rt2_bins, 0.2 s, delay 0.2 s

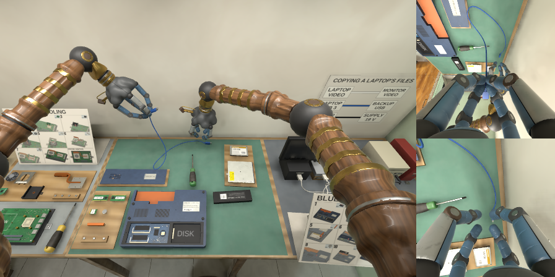R 839 40 126, 10 13 -99, 60 -80 -5, 31, tips 0 -25 179, 25 0 179, 0 25 179, -25 0 179. L 764 266 328, 0 -57 -82, 70 59 -40, 8, tips 0 13 179, 13 0 179, 1 -14 179, -13 1 179. Base. Camera 119 2 863, 68 0 -74, 0 -100 0

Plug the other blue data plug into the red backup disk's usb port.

0 129 126 126 126 126 128 215 128 128 128 128 128 128 128 128 128 128 128 128 128 127 128 128 128 128 255 128 128 128 128 128 128 128 128 128 128 128 128 128 128 128
